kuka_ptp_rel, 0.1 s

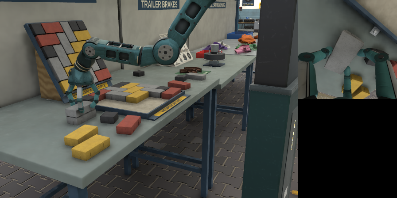R joints -27 25 75 -13 -62 -160, 541 213 57, 0 0 -100, -99 -16 0, 66, tips 0 -51 152, 31 18 151, -31 18 151. Torso joints 787. Base. Camera -312 928 414, 57 -77 -29, -81 -59 -2

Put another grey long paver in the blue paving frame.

PTP_REL {A1 -0.01, A2 -0.07, A3 0.22, A4 0.01, A5 -0.15, A6 -0.02}
GRIP(49.5)
SET_index({index_x 1.3, index_y 0.0, index_z 0.5})
SET_middle({middle_x -3.0, middle_y 0.3, middle_z 1.1})
